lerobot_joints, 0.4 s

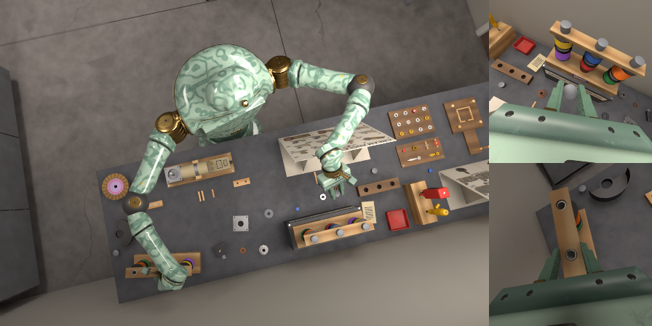R joints 121 51 -118 62 117 -121 -13, 557 -572 175, -13 -53 -84, -88 45 -14, 39. L joints 127 44 -95 105 100 -92 -89, 613 196 305, 70 0 -72, 0 -100 0, 26. Torso joints 261. Base. Camera 459 -126 1405, -10 6 -99, 47 88 1
{"right_j1.pos": 121.4, "right_j2.pos": 51.3, "right_j3.pos": -117.8, "right_j4.pos": 62.0, "right_j5.pos": 117.1, "right_j6.pos": -121.2, "right_j7.pos": -13.3, "right_grip.pos": 36, "left_j1.pos": 127.0, "left_j2.pos": 43.5, "left_j3.pos": -94.8, "left_j4.pos": 105.1, "left_j5.pos": 99.6, "left_j6.pos": -91.7, "left_j7.pos": -88.8, "left_grip.pos": 23, "t1.pos": 260.8, "forward.pos": 0.0, "left.pos": 0.0, "turn_left.pos": 0.0}

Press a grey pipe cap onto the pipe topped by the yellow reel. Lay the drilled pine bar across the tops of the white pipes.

{"right_j1.pos": 118.0, "right_j2.pos": 46.4, "right_j3.pos": -116.8, "right_j4.pos": 50.4, "right_j5.pos": 123.4, "right_j6.pos": -125.4, "right_j7.pos": -20.3, "right_grip.pos": 26, "left_j1.pos": 127.0, "left_j2.pos": 43.6, "left_j3.pos": -94.8, "left_j4.pos": 105.2, "left_j5.pos": 99.6, "left_j6.pos": -91.7, "left_j7.pos": -88.8, "left_grip.pos": 1, "t1.pos": 260.8, "forward.pos": 0.0, "left.pos": -0.1, "turn_left.pos": 0.0}
